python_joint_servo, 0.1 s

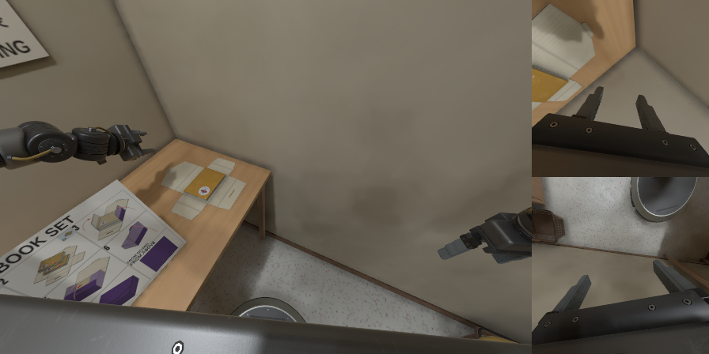R joints -9 118 3 143 -63 11 149, 291 -449 1048, 0 0 -100, 0 100 0, 110. L joints 106 72 -123 101 -21 -20 46, 642 503 1036, 81 -4 -59, 54 46 71, 58. Torso joints 771. Camera 128 6 1463, 65 5 -75, 7 -100 0
right.servo_j([-0.151, 2.061, 0.044, 2.504, -1.105, 0.190, 2.598])
right.gripper.move(0.110)
left.servo_j([1.856, 1.259, -2.149, 1.771, -0.368, -0.341, 0.794])
left.gripper.move(0.058)
torso.move(0.771)

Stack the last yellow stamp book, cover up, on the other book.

right.servo_j([-0.152, 2.061, 0.044, 2.502, -1.105, 0.189, 2.595])
left.servo_j([1.731, 1.429, -2.176, 1.741, -0.026, -0.129, 0.537])
